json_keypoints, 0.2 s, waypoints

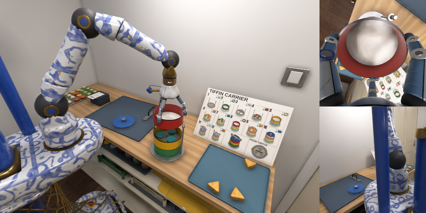R 493 -203 237, 0 -1 -100, 95 31 0, 142, tips 0 -83 146, 70 37 147, -69 38 147. Base. Camera 46 -694 648, 54 68 -50, 78 -62 0
{"arm": {"points": [493.4, -202.6, 357.5, 416.0, -228.2, 237.8, 570.2, -178.3, 237.2], "thumb": [0.0, -83.0, 145.9], "index": [70.3, 37.1, 146.7], "middle": [-69.3, 38.0, 147.0]}, "base": [0.0, 0.0, 0.000]}

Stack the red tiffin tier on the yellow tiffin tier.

{"arm": {"points": [492.2, -203.3, 313.2, 420.8, -227.1, 193.4, 563.5, -180.9, 193.1], "thumb": [-1.0, -63.3, 151.5], "index": [50.0, 20.9, 151.7], "middle": [-51.6, 23.9, 152.0]}, "base": [0.0, 0.1, 0.000]}
